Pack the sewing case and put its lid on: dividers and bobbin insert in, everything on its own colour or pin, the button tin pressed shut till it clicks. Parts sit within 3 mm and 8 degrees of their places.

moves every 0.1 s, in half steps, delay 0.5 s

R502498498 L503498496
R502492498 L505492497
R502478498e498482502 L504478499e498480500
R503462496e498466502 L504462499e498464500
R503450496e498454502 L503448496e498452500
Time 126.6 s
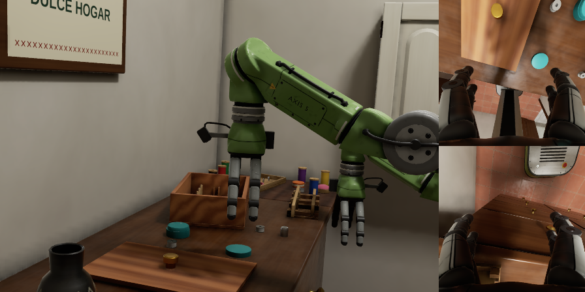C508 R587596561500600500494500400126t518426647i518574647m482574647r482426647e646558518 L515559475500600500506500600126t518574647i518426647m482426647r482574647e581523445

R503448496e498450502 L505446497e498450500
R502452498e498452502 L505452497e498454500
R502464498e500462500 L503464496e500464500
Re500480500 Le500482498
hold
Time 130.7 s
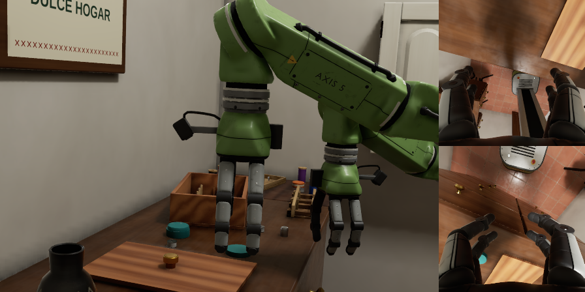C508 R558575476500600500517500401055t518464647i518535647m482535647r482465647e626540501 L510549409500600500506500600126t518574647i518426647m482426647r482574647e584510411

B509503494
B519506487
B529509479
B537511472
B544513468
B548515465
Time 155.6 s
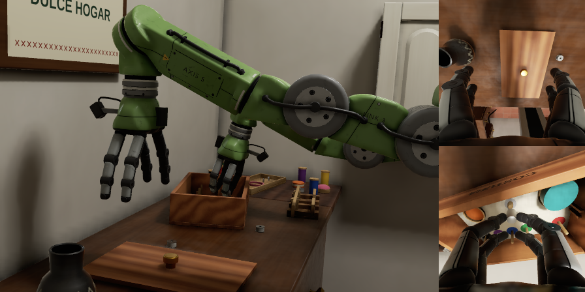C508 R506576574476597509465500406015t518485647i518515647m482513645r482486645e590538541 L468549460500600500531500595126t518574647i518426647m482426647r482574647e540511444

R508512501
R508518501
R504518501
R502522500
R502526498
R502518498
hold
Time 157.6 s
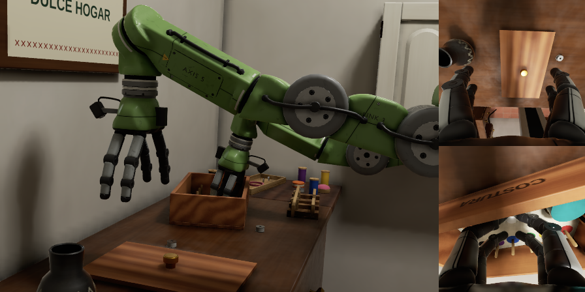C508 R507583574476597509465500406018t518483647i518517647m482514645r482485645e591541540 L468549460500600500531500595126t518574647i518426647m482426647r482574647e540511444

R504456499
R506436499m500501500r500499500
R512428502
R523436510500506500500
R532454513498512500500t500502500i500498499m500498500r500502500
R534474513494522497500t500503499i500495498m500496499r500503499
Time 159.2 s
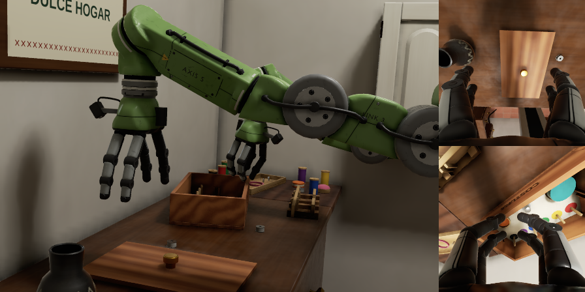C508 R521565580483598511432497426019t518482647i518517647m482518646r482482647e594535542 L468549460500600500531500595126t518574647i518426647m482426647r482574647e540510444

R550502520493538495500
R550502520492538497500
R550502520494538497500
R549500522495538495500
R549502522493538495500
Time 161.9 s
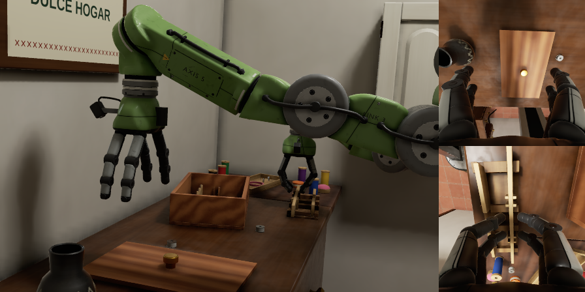C508 R559577598500600500402500520019t518482647i518517647m482518646r482482647e611541547 L468549460500600500531500595126t518574647i518426647m482426647r482574647e540511444

hold
Rt500503500i500497500m500498500r500503500
Rt500505500i500494500m500495500r500505500
Rt500505500r500506500
Rt500505500i500494500m500495500r500506500
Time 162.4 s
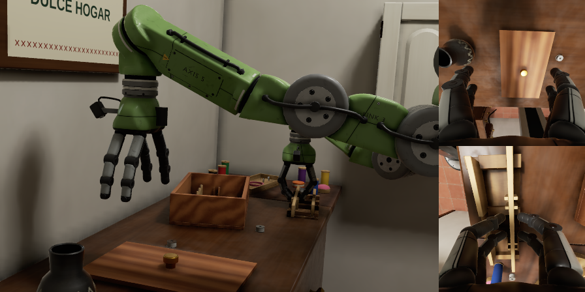C508 R559582598500600500402500521019t518482647i518517647m482518646r482482647e611545547 L468549460500600500531500595126t518574647i518426647m482426647r482574647e540511444

Rt500505500i500494500m500495500r500506500
Rt500505500i500494500m500495500r500506500
Rt501500500i500499499m500495500r500501499
Rt500504498i500494497m500496498r500506497
Rt500508496i500487494m500490495r500512494
Rt500512494i500482491m500485492r500518491
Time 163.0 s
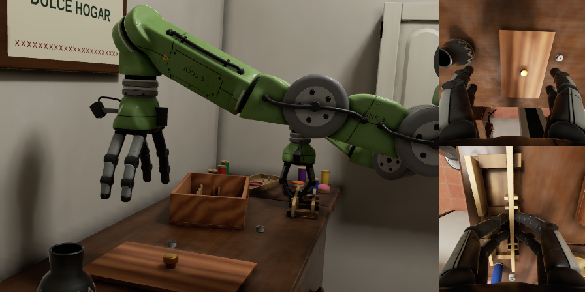C508 R559582598500600500402500521008t518488647i518512647m482513646r482488647e611545547 L468549460500600500531500595126t518574647i518426647m482426647r482574647e540511444

R500496498t500512495i500482492m500484493r500518492
R500478498m500485493
R499458496
R489438492t500511495i500482492
R477430488
R464432482
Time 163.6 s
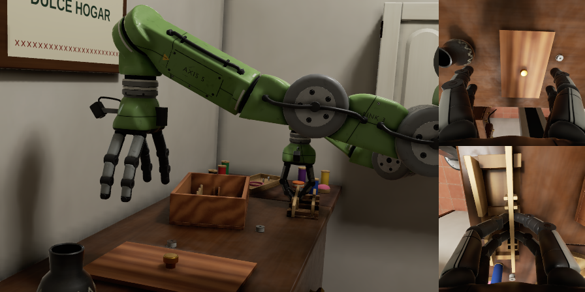C508 R559582598500600500402500521003t518490646i518509647m482510646r482491646e611545547 L468549460500600500531500595126t518574647i518426647m482426647r482574647e540511444

R449442476500498500500
R428458469500494500500
R413470463500494500500
R405480459500494500500
R401486457500494502500
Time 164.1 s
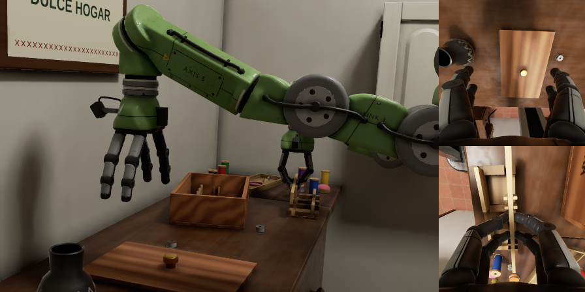C508 R556571597500600500402500521003t518491646i518509647m482510646r482491646e609537547 L469549460500600500531500595126t518574647i518426647m482426647r482574647e540511444

R401490457500494502500
R401488457500494502500
R403488457501494504500
R403488457501494504500
R413490461501494504500
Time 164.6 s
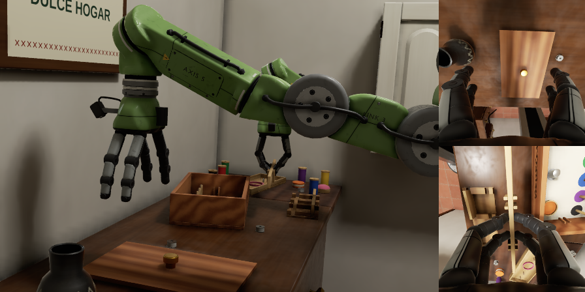C508 R537562589501600500401501517003t518491646i518509647m482510646r482491646e597526549 L468549460500600500531500595126t518574647i518426647m482426647r482574647e540511444

R424494466
R451510478500496502500
R474520488500498502500
R493516495
R502506498
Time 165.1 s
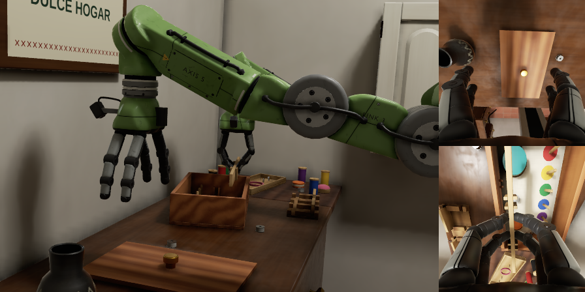C508 R514560580501600500401501512003t518490646i518509647m482510646r482491646e578523549 L468549460500600500531500595126t518574647i518426647m482426647r482574647e540511444

hold
hold
hold
hold
hold
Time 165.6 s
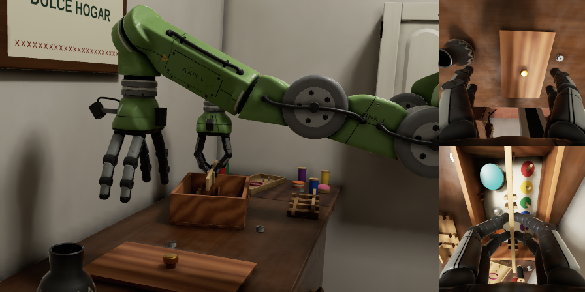C508 R499562573501600500400501509003t518490646i518509647m482510646r482491646e568522547 L468549460500600500531500595126t518574647i518426647m482426647r482574647e540511443

hold
hold
R506498501498502502500
R508498501494502501500
R508500501492502501500m500484493r500516493
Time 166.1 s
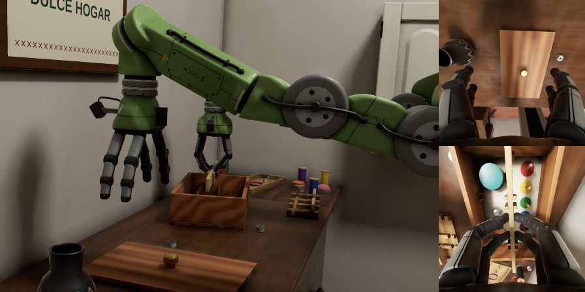C508 R499562573500600500400500509003t518490646i518509647m482510646r482491646e569522547 L468549460500600500531500595126t518574647i518426647m482426647r482574647e540511444

R506500501494502501500
R504504501
R504506499
R504506501
R506506503
R506504503
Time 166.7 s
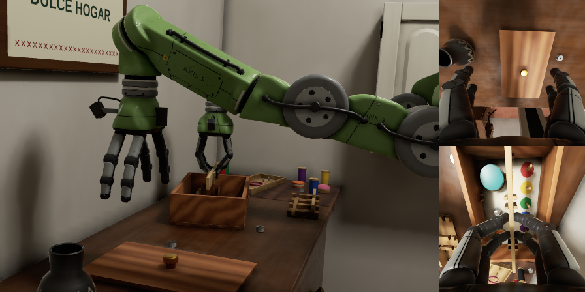C508 R500562574500600497401500510003t518490647i518509647m482510646r482491646e569522549 L468549460500600500531500595126t518574647i518426647m482426647r482574647e540511444

R504506501
R504508501
R504510501502500500500
R504512499504500501500
R505516497506500501500
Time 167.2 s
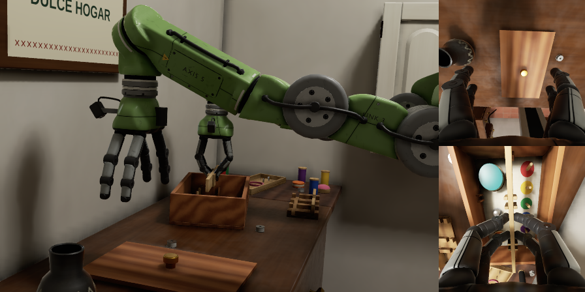C508 R500564574499600495401500511003t518490647i518509647m482510646r482491646e569524549 L468549460500600500531500595126t518574647i518426647m482426647r482574647e540511444

R505520497506500499500
R503520496504500499500
R502516498
R502512498502500500500
R504506499
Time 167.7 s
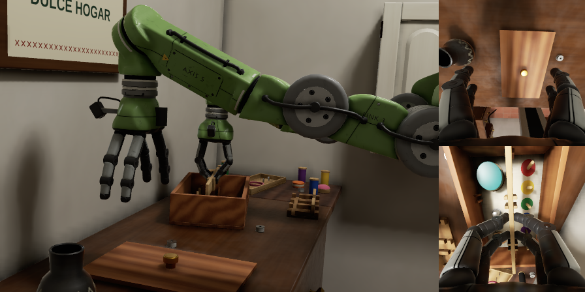C508 R500567574499600497401500511003t518490647i518509647m482510646r482491646e570526549 L468549460500600500531500595126t518574647i518426647m482426647r482574647e540511443

hold
R504498499
hold
hold
R504502499
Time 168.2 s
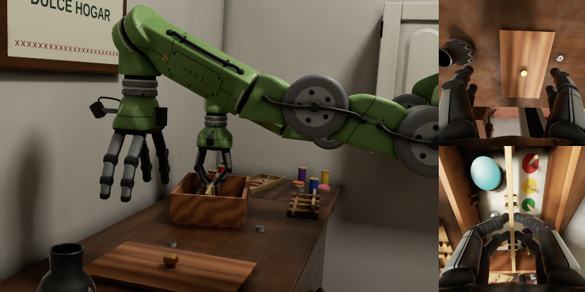C508 R500572574500600500401500511003t518490647i518509647m482510646r482491647e570529547 L468549460500600500531500595126t518574647i518426647m482426647r482574647e540511444

R502506498
R502510498
R502510498
R504510499
R504510499
R504510501
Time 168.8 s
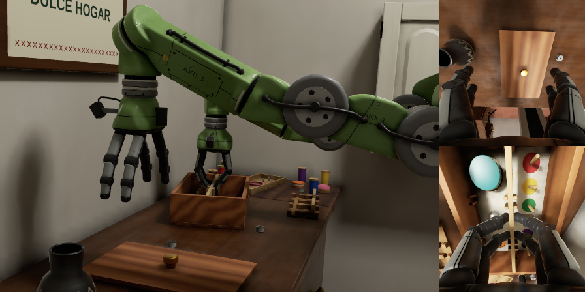C508 R500573574500600500401500511003t518490647i518509647m482510646r482491647e570529547 L468549460500600500531500595126t518574647i518426647m482426647r482574647e540511444

R504510501
R504510499
R504510499
R504510499
R504508501
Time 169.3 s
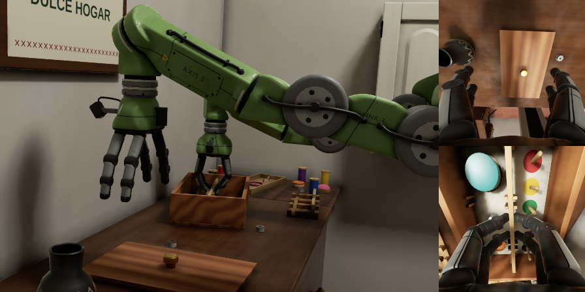C508 R500576574500600500401500511003t518490647i518509647m482510646r482491647e570530547 L468549460500600500531500595126t518574647i518426647m482426647r482574647e540511444

R504510499
R504510499
R502510498
hold
hold
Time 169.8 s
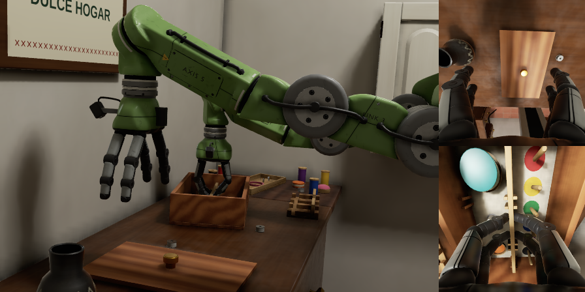C508 R500579574500600500401500511003t518490647i518509647m482510646r482491647e571532547 L468549460500600500531500595126t518574647i518426647m482426647r482574647e540511444

R504498499
hold
Rt500510496i501486494m501487494r501512495
Rt500504498i500494498m500495498r500505498
Rt500499500i500501500m500501500r500499500
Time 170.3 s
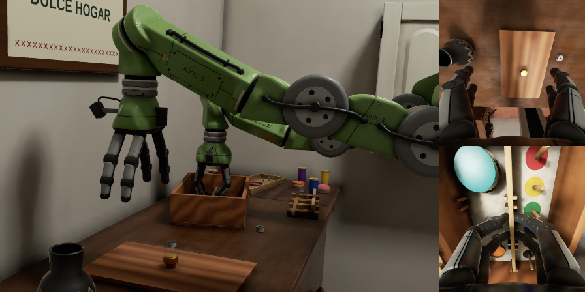C508 R500581574500600500401500511003t518490646i518509647m482510646r482491647e571533547 L468549460500600500531500595126t518574647i518426647m482426647r482574647e540511444

Rt500499500i500501500m500501500r500499500
Rt500498500i500502500m500502500r500498500
Rt500498500i500502500m500502500r500498500
Rt500497500i500503500m500503500r500497500
Rr500497500
Ri500503500m500501500
hold
R504496501
R504478501i500501500
R506458501
R515438508
R526430516
R539434526502500498500
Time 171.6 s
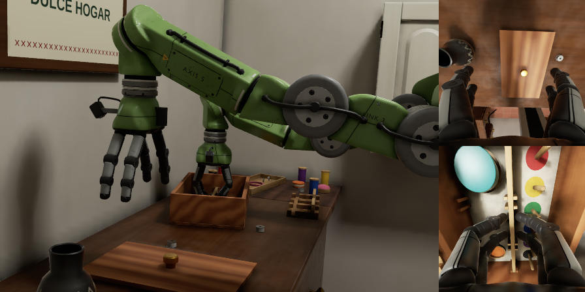C508 R500581574500600500401500511013t518486647i518514647m482514647r482486647e571533547 L468549460500600500531500595126t518574647i518426647m482426647r482574647e540511444

R550448534505502497500t500498500i500501500m500502500r500498500
R566466546513506496500t500493500i500507500m500507500r500493500
R578480558521510493500t500488500i500512500m500512500r500488500
R587492564524510491500m500511500
R591496566524508491500
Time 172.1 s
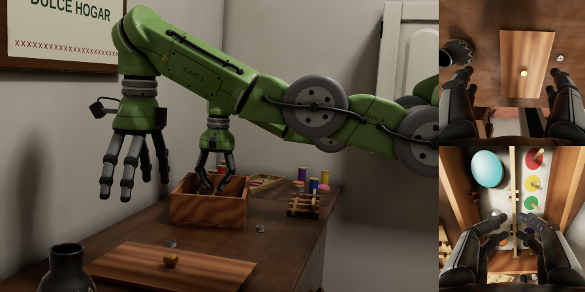C508 R501573575499600501401499511013t518486647i518515647m482514647r482486647e572530548 L468549460500600500531500595126t518574647i518426647m482426647r482574647e540511444

R593500567521508493500
R593500569519508493500
R592500571519508493500
R592500571521508493500
R593502569521510493500
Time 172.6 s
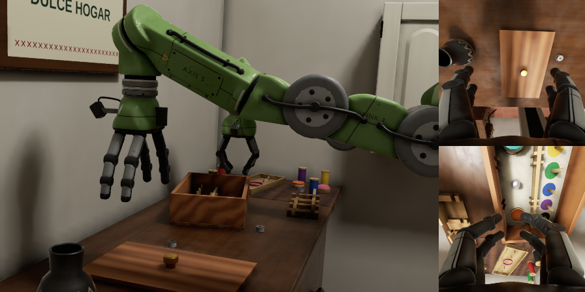C508 R518563588503599513401500516033t518475647i518524647m482524647r482476647e581530549 L468549460500600500531500595126t518574647i518426647m482426647r482574647e540510444

R593502569521510493500
R593500569519508493500
R593500569519508495500
R591500568521508495500
R591502566521508495500
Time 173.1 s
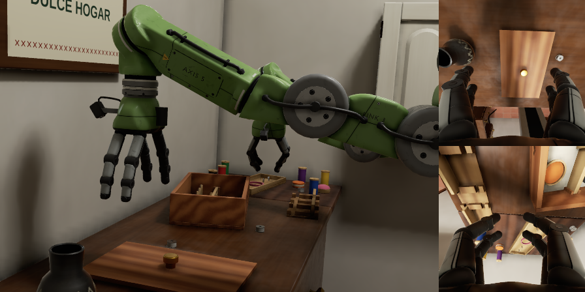C508 R541562607508595530403501523038t518473647i518527647m482527647r482473647e594536550 L468549460500600500531500595126t518574647i518426647m482426647r482574647e540510444

R580500559519508495500
R567502549517508494500
R548512533513504496500
R528524518
R513520508
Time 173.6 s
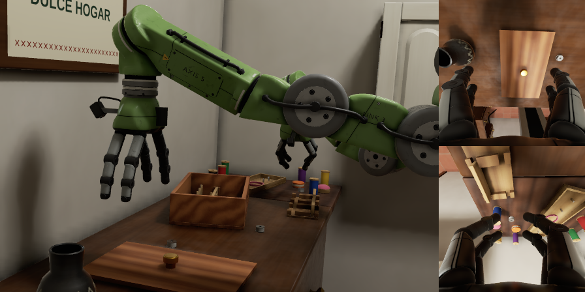C508 R564563625515588545405501530038t518473647i518527647m482527647r482473647e605545551 L468549460500600500531500595126t518574647i518426647m482426647r482574647e540511444

hold
hold
hold
hold
hold
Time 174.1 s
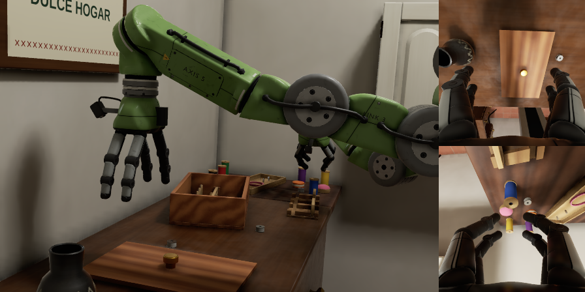C508 R579565637519582554406500534038t518473647i518527647m482527647r482473647e611551551 L469549460500600500531500595126t518574647i518426647m482426647r482574647e540511444

R501498496
hold
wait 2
R502514500500502500500e498512502
R502530500
R502538500
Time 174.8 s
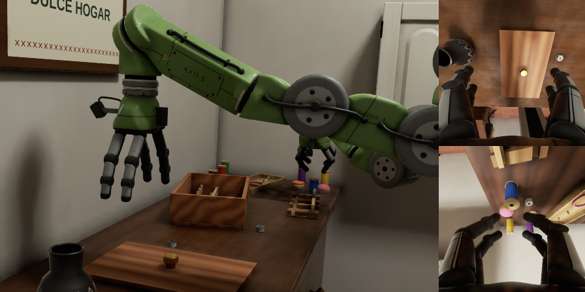C508 R579567637520582554406500534038t518473647i518527647m482527647r482473647e611551551 L469549460500600500531500595126t518574647i518426647m482426647r482574647e540511444

R502528500
R504518499
hold
hold
Rt500503500i500496500m500497500r500504500
R500498498t500506500i500494500m500495500r500506500
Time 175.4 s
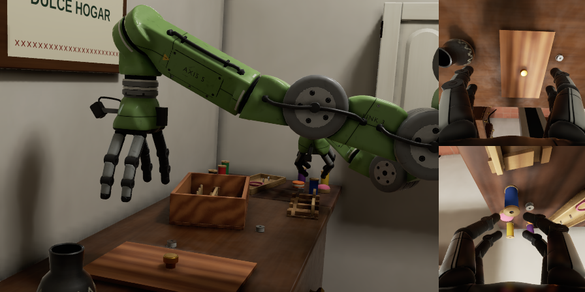C508 R579572637520582554406500535038t518473647i518527647m482527647r482473647e612554551 L468549460500600500531500595126t518574647i518426647m482426647r482574647e540511444

Ri500494500m500495500
Rt500506500i500493500m500495500r500506500
Rt500502500i500498500m500495500r500505500
Rt500501500i500499499m500495500
Rt500505498i500492497m500496498r500505498
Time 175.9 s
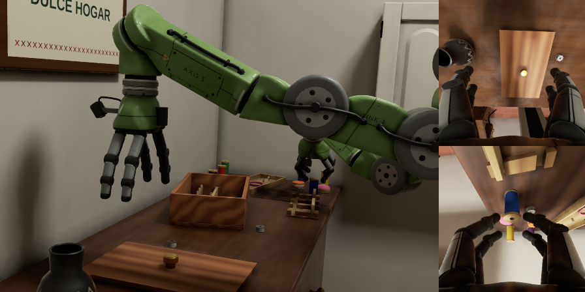C508 R579574637520582554406500535038t518473647i518527647m482527647r482473647e612555550 L469549460500600500531500595126t518574647i518426647m482426647r482574647e540511444

hold
R502494498t500506498i500491498m500497499r500504498
R500476498
R497454495
R487436490
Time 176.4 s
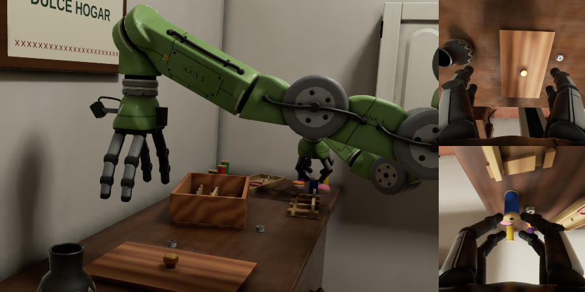C508 R579574637520582554406500535027t518479647i518522648m482519647r482482647e612555550 L468549460500600500531500595126t518574647i518426647m482426647r482574647e540511444

R478428483
R465432475500498500500
R454444469500492500500
R445462463500480500500
R438474458500470500500
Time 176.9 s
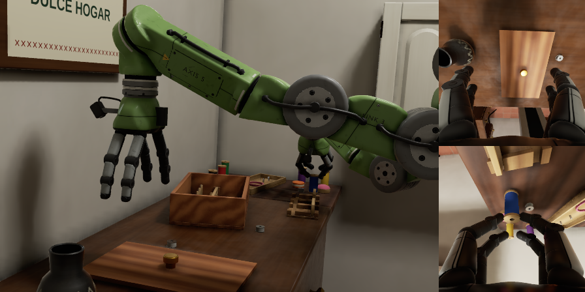C508 R579570637520582554406500535024t518480647i518520647m482515645r482487645e611553551 L468549460500600500531500595126t518574647i518426647m482426647r482574647e540511444

R427482450500466500500
R413486444500468500500
R406488439500470500500
R406488439500470500500
R406488439500470500500
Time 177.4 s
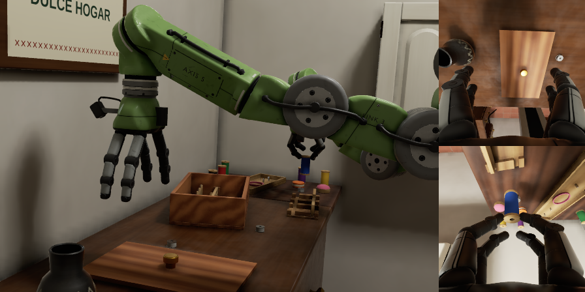C508 R569555631516582555404500529024t518480647i518520647m482515645r482487645e605546552 L468549460500600500531500595126t518574647i518426647m482426647r482574647e540511444

R406488439498470502500
R406488439498470502500
R406488439500470502500
R406488439500468502500
R408486442500468502500
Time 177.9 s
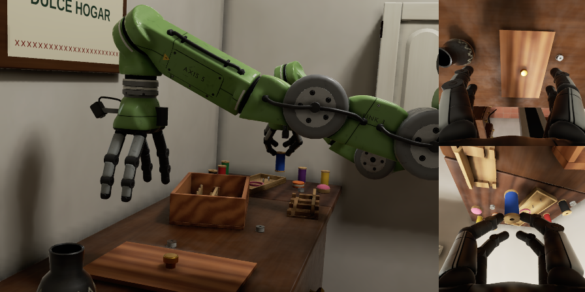C508 R546552617501582558400500501024t518480647i518520647m482515645r482487645e599545546 L468549460500600500531500595126t518574647i518426647m482426647r482574647e540511444

R408486442500470502500
R408488442500470502500
R413490444500468502500
R422492452500468502500
R441502463500474502500
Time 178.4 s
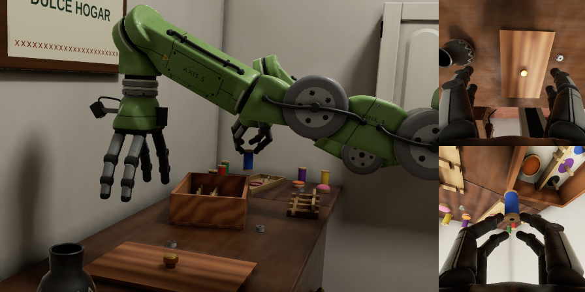C508 R521549602486582556403501475024t518480647i518520647m482515645r482487645e589541542 L468549460500600500531500595126t518574647i518426647m482426647r482574647e540511444

R458512473500482502500
R471528479500490502500
R476540484
R485546490
R495540495
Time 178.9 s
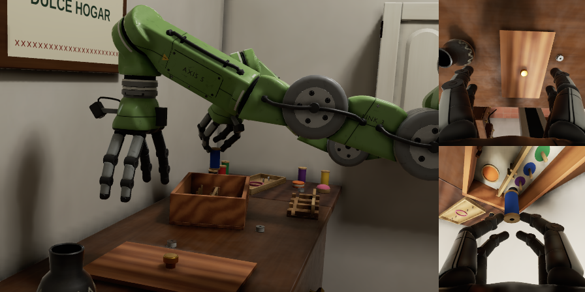C508 R497547587472582550413501450024t518480647i518520647m482515645r482487645e578536539 L468549460500600500531500595126t518574647i518426647m482426647r482574647e540511444

R500524498
hold
hold
hold
hold
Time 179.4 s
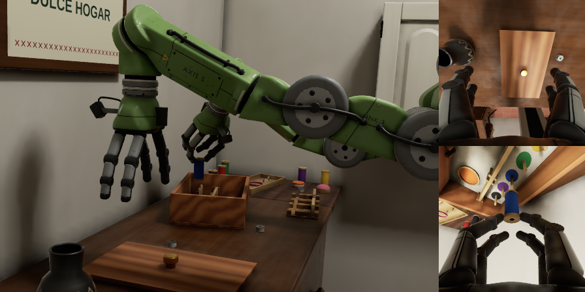C508 R488555582468582547418500443024t518480647i518520647m482515645r482487645e576538537 L468549460500600500531500595126t518574647i518426647m482426647r482574647e540511444

hold
R504500503
hold
hold
hold
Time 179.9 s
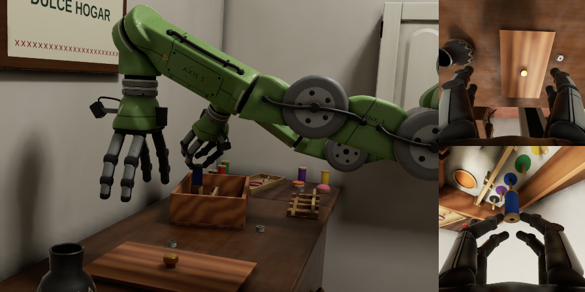C508 R488558582467582547418500443024t518480647i518520647m482515645r482487645e577539536 L468549460500600500531500595126t518574647i518426647m482426647r482574647e540511444

R504504499
R505512497
R505518497
R502518498
R502520500
R502524500
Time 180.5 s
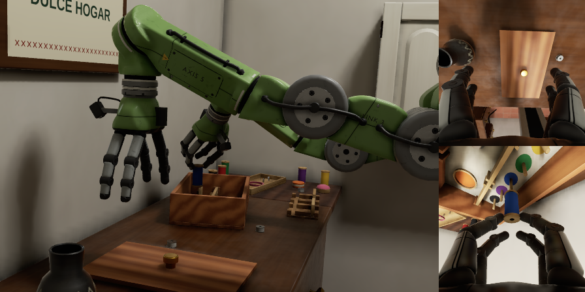C508 R488558582467582547418500443024t518480647i518520647m482515645r482487645e577539536 L468549460500600500531500595126t518574647i518426647m482426647r482574647e540511444

R504528499
R504532499
R504532499
R504528501
R502516500
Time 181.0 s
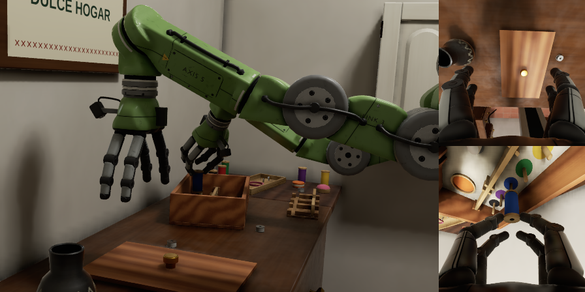C508 R488562582467582547418500443024t518480647i518520647m482515645r482487645e578541536 L468549460500600500531500595126t518574647i518426647m482426647r482574647e540511444

R502504500
hold
hold
Rt500502499i500496499
Rt500501500i500499500
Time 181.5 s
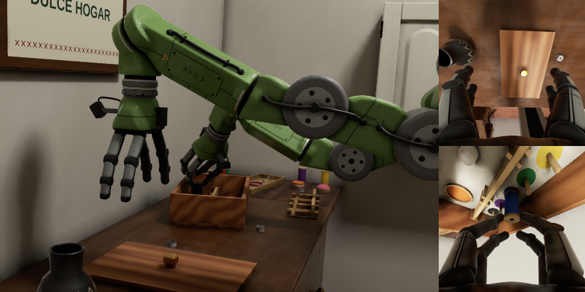C508 R488571582467582547418500443024t518480647i518520647m482515645r482487645e580545536 L468549460500600500531500595126t518574647i518426647m482426647r482574647e540511444

Rt500499500i500501500m500501500r500499500
Rt500498500i500502500m500502500r500498500
Rt500498500i500502500m500503500r500497500
Rt500497500i500503500m500504500r500496500
Rt500498500m500505501r500494501
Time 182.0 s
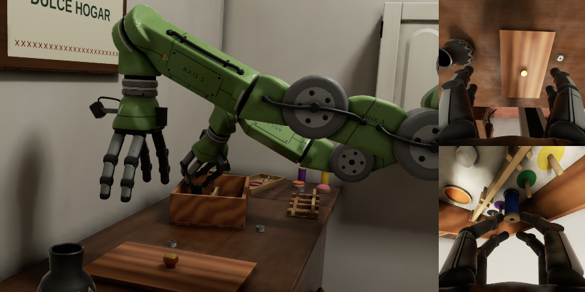C508 R488571582467582547418500443025t518480647i518520647m482515645r482487645e580545536 L468549460500600500531500595126t518574647i518426647m482426647r482574647e540511444

Rt500499500i500501499m500505501r500494501
Rm500504501r500494501
Rr500496501
R506488501m500503501
R509468505
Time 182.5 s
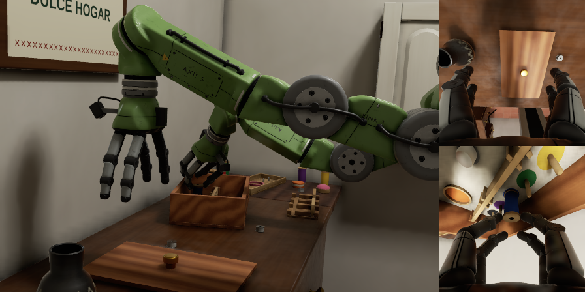C508 R488571582467582547418500443029t518477647i518523647m482517645r482485645e580545536 L468549460500600500531500595126t518574647i518426647m482426647r482574647e540511444

R517458519502504500500m500502500
R531464535502510500500
R550478554502516500500t500497500i500503500m500503500r500496500
R566488573504520501500m500503500
R574496584504524501500
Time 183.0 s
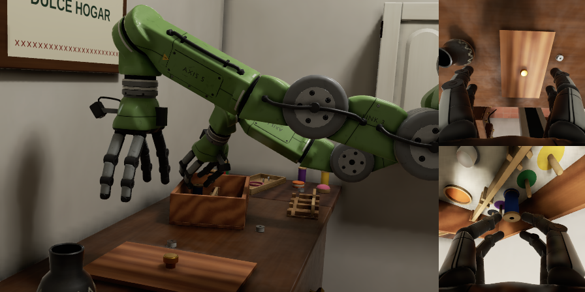C508 R488571582467582547418500443032t518476647i518524647m482522646r482477646e580545536 L468549460500600500531500595126t518574647i518426647m482426647r482574647e540511444

R578498587504524501500
R578498585504524499500
R577498582506524499500
R576498584506524499500
R576498584506524501500
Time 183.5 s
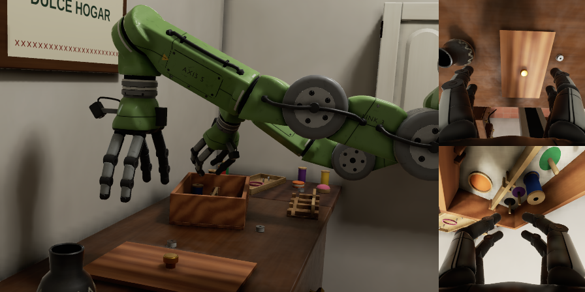C508 R498564593471581552413500451036t518474647i518526647m482526647r482474646e583545539 L468549460500600500531500595126t518574647i518426647m482426647r482574647e540511444

R576496584504524501500
R576498584504524501500
R576498584506524499500
R576498584506524499500
R574496584506524501500
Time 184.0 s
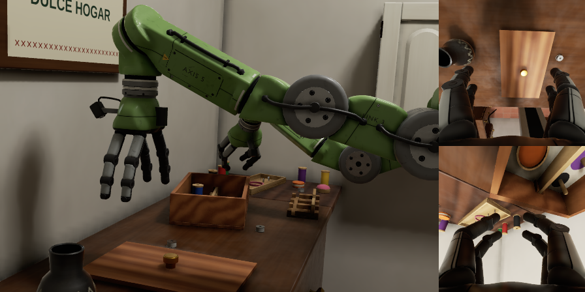C508 R517563615483579559405502470038t518473647i518527647m482527647r482473646e590548546 L468549460500600500531500595126t518574647i518426647m482426647r482574647e540511444

R575498582504524501500
R577496582506524501500
R576496584506524501500
R576496584506524501500
R575496582504522501500
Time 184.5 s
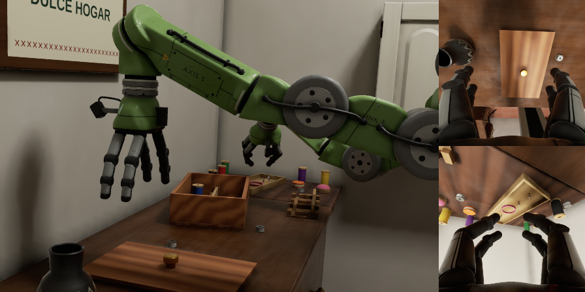C508 R535563635494576564401502489038t518473647i518527647m482527647r482473646e595548554 L468549460500600500531500595126t518574647i518426647m482426647r482574647e540511444

R575498582504522501500
R575496582506524501500
R570496575506522499500
R559496564506520499500
R543506547504516501500
